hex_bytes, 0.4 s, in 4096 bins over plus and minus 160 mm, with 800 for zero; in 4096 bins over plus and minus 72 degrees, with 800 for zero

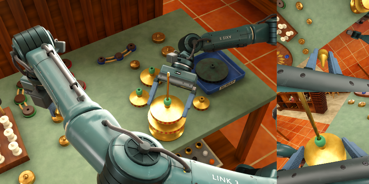R 49 783 587, -37 50 -78, -90 0 43, 102. L -208 596 439, 1 100 0, 92 -1 -39, 27. Base. Camera 891, -4 77 64, 100 5 0

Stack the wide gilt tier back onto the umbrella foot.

7FB802802800800800000800800800800800800FFF800800800
